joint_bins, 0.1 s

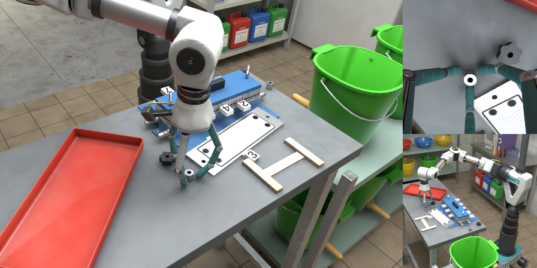R joints 119 60 -119 95 100 -81 -85, 607 -433 15, 0 0 -100, -44 90 0, 30, tips 0 -22 200, 19 10 200, -19 11 200. Torso joints 284. Base. Camera 987 -841 587, -51 58 -63, 72 69 7

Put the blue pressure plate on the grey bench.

130 128 129 128 129 125 128 61 128 124 128 132 130 128 124 130 128 128 128 128 128
